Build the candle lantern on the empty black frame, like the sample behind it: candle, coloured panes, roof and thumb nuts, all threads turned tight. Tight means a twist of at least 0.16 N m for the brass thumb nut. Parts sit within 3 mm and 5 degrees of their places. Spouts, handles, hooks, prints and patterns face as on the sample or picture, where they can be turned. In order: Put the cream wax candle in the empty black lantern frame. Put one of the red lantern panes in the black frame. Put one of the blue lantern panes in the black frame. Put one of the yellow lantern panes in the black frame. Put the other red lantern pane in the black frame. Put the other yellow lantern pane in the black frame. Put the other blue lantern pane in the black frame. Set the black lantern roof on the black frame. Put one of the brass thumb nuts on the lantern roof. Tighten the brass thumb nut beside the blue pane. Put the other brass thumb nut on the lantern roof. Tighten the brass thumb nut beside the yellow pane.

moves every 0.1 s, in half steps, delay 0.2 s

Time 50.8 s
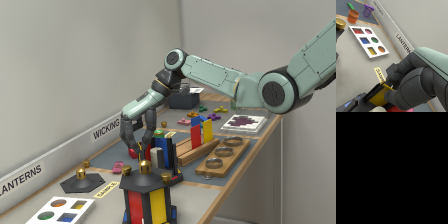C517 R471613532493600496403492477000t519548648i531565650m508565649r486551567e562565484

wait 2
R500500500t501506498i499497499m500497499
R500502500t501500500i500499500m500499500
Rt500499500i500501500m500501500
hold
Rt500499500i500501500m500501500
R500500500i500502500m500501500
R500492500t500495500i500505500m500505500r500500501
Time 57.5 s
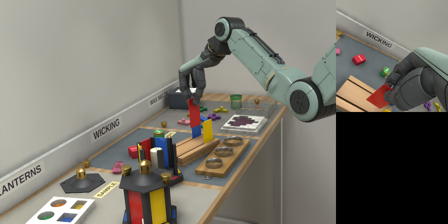C517 R513588575496600505429494570000t520547648i530564650m508564650r486550568e578571488

R461488420497504499500
R459498412
R459500412500502500500
R459500412
R457500414499502498500
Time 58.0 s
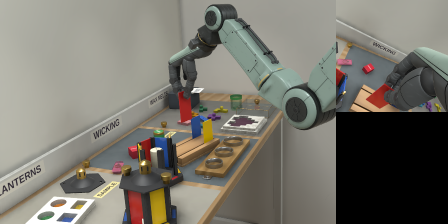C517 R503583555496600505431494572000t520547648i530564650m508564650r486552567e574576477

R457500414
R460502419498502501500
R470508434498502501500
R479512456
R489512479
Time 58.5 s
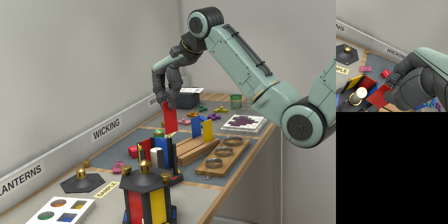C517 R492583532495600505433493574000t520547648i530564650m508564650r486552567e571581465

R496510493
hold
hold
hold
R502504499500498500500
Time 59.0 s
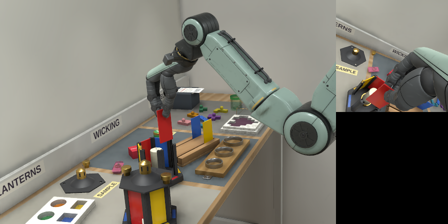C517 R490586527496600504433494574000t520547648i530564650m508564650r486552567e571581463

R502510499503498501500
R502516496506496501500
R504518495507494503500
R502518496
R502520499501498502500
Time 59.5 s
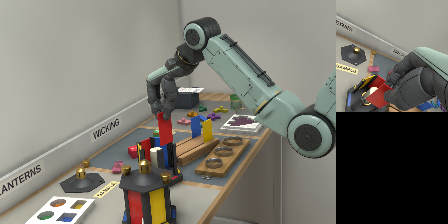C517 R491589527495600507430491571000t520547648i530564650m508564650r486552567e574584461

R500526500
R500536500
R500548500
R502558499
R502560499
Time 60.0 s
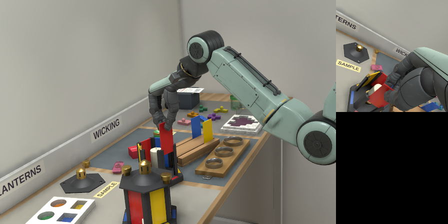C517 R491598527494600508430490571000t520547648i530564650m508564650r486552567e578586458

R500560500
R500550500
R500538500
R500520500
R502510499
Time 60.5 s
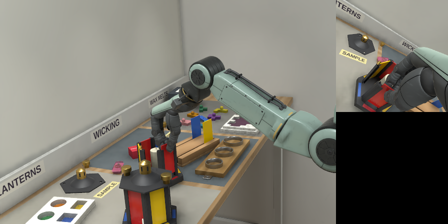C517 R491612527494600508430490571000t520547648i530564650m508564650r486552567e582588454

hold
hold
hold
R500500500t500507498i499497499m499496498
R500502500t500501500i500499500m500499500
Rt500499500i500501500m500501500
